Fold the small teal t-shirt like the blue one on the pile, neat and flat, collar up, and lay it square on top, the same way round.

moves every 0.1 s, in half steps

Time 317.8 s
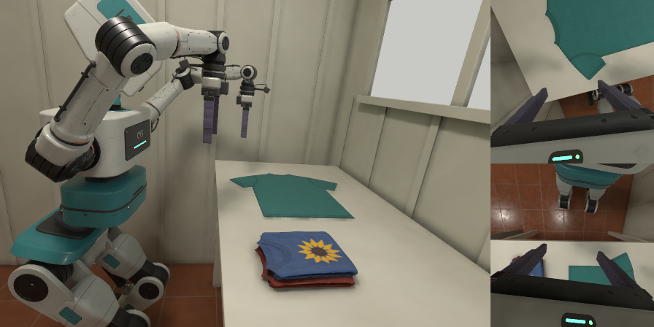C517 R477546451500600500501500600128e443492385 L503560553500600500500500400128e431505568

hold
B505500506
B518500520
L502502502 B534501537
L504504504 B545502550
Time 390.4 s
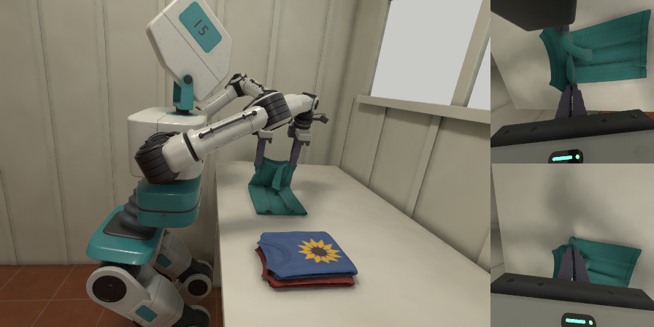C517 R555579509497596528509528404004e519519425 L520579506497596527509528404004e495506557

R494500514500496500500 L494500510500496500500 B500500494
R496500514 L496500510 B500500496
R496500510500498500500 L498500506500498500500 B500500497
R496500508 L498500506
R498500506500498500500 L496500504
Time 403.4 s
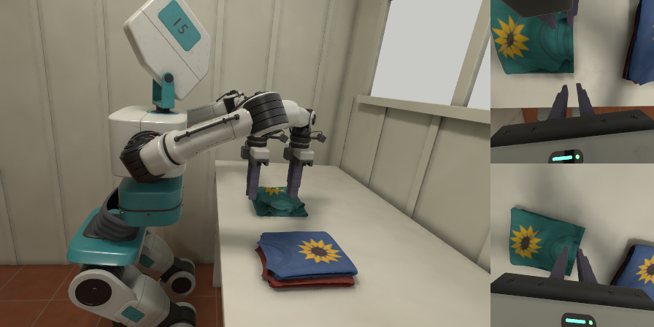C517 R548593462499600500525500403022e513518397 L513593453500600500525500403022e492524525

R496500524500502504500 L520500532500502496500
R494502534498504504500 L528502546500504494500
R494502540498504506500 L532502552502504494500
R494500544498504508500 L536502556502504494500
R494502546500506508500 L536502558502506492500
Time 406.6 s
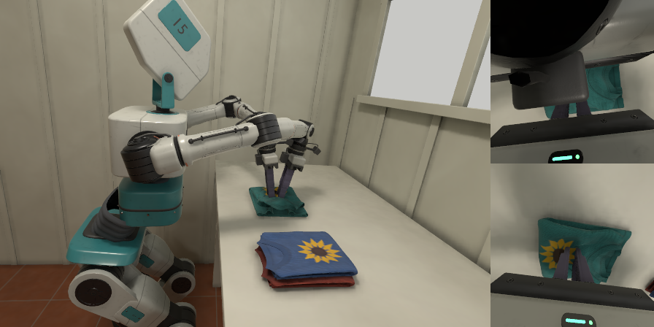C517 R543605488481598498513500401014e515532427 L534605487519598503513500401017e488530552

R514500498502500494523 L488502494500500506523
R514500498500500494500 L488500494498500506500
R514500498500500494507 L488500494498500506508
R514500498502500494500 L488500494500500506500
R514500496502500492508 L486502494500500506507
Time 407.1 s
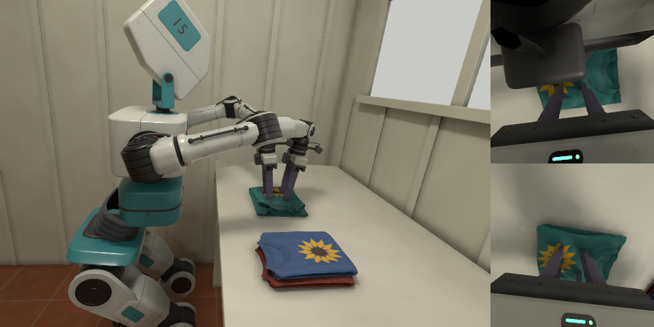C517 R547605487486599499513500401052e516532426 L531605485514599502513500401052e489531551

R514500496500500492500 L488500494500500506500
R514500498500500494508 L488500494500500508508
R514502498500500494500 L488502494498500508500e502498494
R514502496502500494507 L488502494498500506508
R514500498502500494500 L486500494500500506500
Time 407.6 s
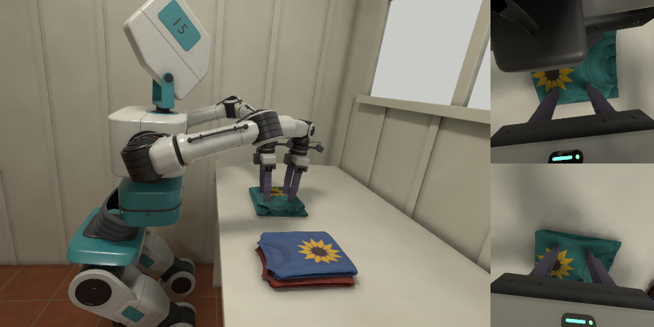C517 R551605486492600499513500401067e516530424 L527605484507600501513500401068e490531550

R514500498500500494508 L486500494500500506507
R514500498500500494500 L488500494498500506500
R512500498500500494508 L488500494498500506508
R512500496500500494500 L490500494500500506500
R512502498502500494507 L490502494500500506508
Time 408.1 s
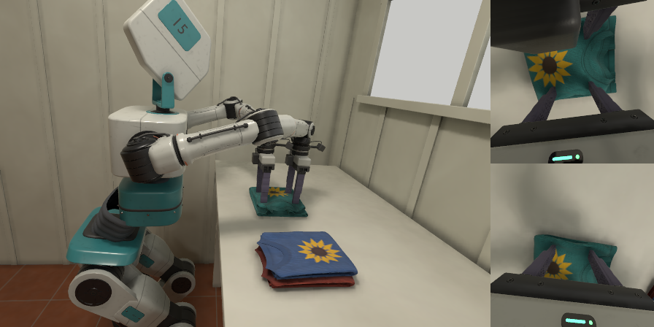C517 R554605486498600499513500401090e516530423 L524605482502600500513500401090e490532549

R512502498502500494500 L490502496
R510500498 L490500496500500504500
R508498498500500498500
hold
hold
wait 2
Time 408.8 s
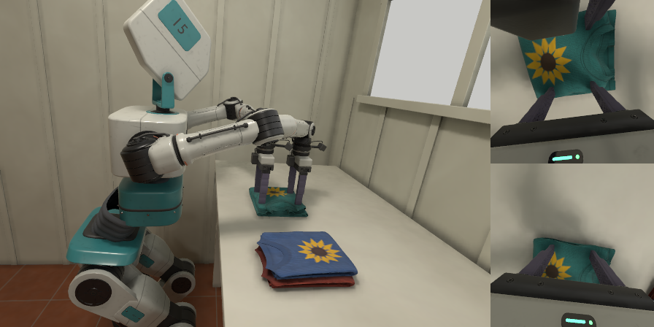C517 R556605485500600500513500401090e516529422 L523605481500600500513500401090e491532548

R500500498 L500500496
R500500494 L500500494
R502500492 L500500492
R502500490 L500500490
R500500490 L498500488
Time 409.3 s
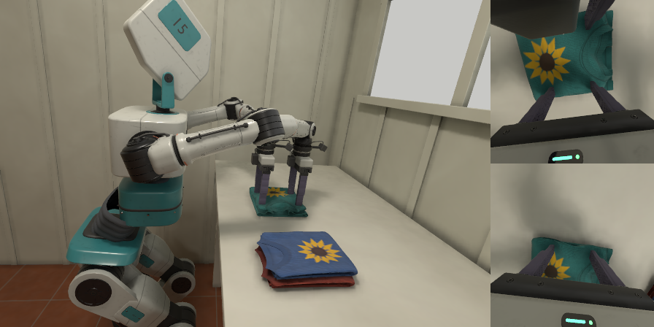C517 R557605483500600500513500401090e516529421 L523605479500600500513500401090e491532547

R500500488 L498500486
R502500488500502500500 L500502488498500500500
R502500490 L502502490
R500500492 L502500492
R500500492 L500500492
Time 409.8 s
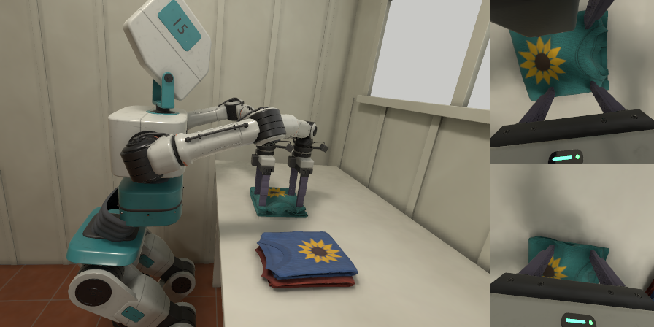C517 R557605481500600500512500401090e516528418 L523605476500600500513500401090e492532545

hold
hold
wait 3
R500502500 L500502500
R500504500 L500504500
R500506500 L500504500
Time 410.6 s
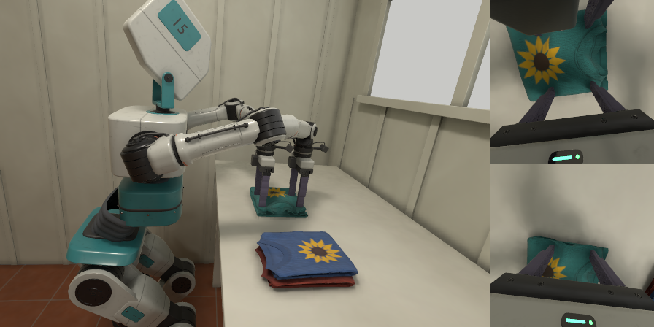C517 R557605480500600500512500401090e516528418 L523605476500600500513500401090e492533545

L500504500
R500504500 L500504500
L500504500
L500504500
R500502500 L500504500
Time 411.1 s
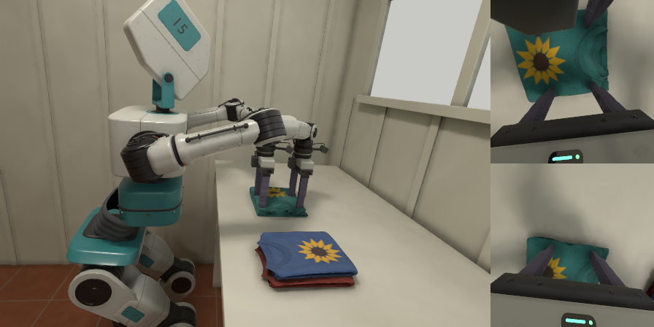C517 R557606480500600500512500401090e517529418 L523606476500600500513500401090e492533545

R500504500 L500504500
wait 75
R500502500
L500502500
R500504500
L500504500
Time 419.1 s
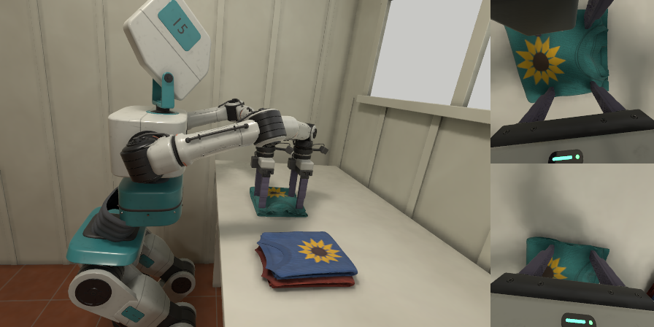C517 R557607480500600500512500401090e517529418 L523607476500600500513500401090e492533545

hold
hold
R502504498 L500502498
R502504496 L500502496
R502502494 L502502494
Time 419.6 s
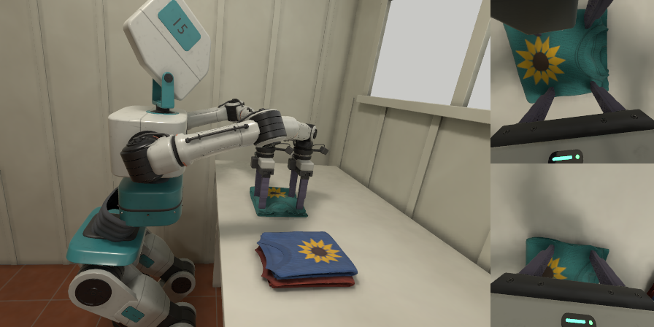C517 R557607480500600500512500401090e517529417 L523607476500600500513500401090e492533544

R502502492 L502502490
R502502488 L500502488
R502502488 L500502488
R502502488 L502504488
R502502488 L502504488
